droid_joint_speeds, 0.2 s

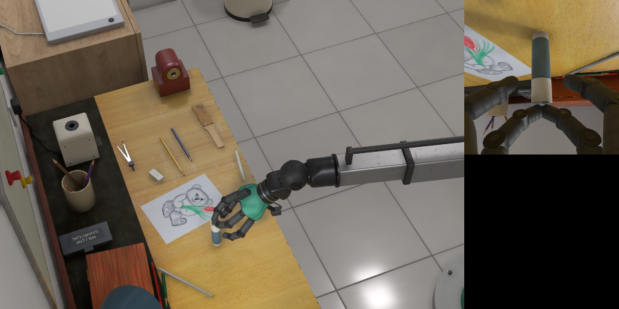R joints 59 145 145 0 -41 -90, 540 -818 95, 39 -64 -66, 86 51 1, 46, tips 18 -31 146, 18 31 146, -18 5 145, -18 -5 145. Torso joints 677. Camera 1468 -323 1644, -57 -28 -77, -41 91 -3

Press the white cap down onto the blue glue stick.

[0.00, 0.002, 0.002, 0.00, -0.02, 0.00, 0.63, 0.000, 0.000, 0.000, 0.000, 0.000, 0.000, 0.000, 0.000, 0.000, 0.000, 0.000, 0.000, -0.013]
